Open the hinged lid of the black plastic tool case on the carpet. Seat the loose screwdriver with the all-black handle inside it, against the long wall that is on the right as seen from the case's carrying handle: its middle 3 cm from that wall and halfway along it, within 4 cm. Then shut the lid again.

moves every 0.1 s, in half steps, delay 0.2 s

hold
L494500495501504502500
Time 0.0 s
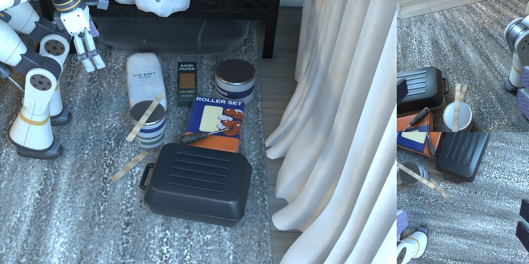C547 R435709507527596504514500401120e373642457 L452737611471549418407507537120e442647667

L476498481504510505500
L466498473505514506500
L473498480504512505500
hold
L499500498
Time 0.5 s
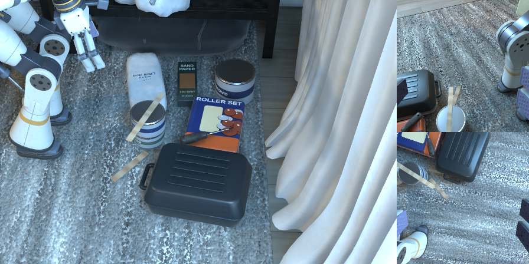C547 R435709507527596504514500401120e373642457 L447736607464550421410504543120e443646664

hold
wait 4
R502504493497498500500
R507510482490496500500
R512518469482494499500
R517526455472490498500
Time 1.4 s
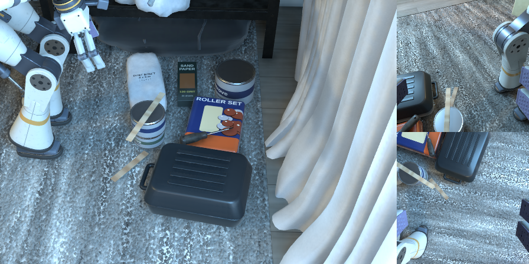C547 R435709507527596504514500401120e373643457 L447736607463550421410503544120e444646663

R523532446463484497500e538486504
R532538442456476497500e549492506 Le500500500
R539542444452470495500e557502510
R543548454451464494500e565510514
R549552469451458491500e569524519
